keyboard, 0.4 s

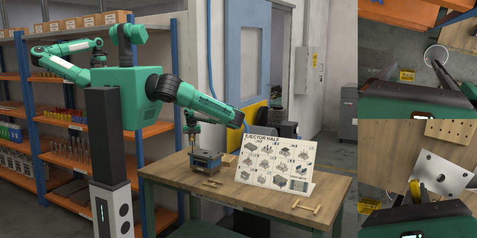R 65 578 1882, 1 100 4, 99 -1 -11, 15. L -536 131 2058, 0 100 0, 82 0 -58, 110. Base. Camera 773, -1 22 98, 100 4 0

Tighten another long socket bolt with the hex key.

R> d2 s3 e49 x15
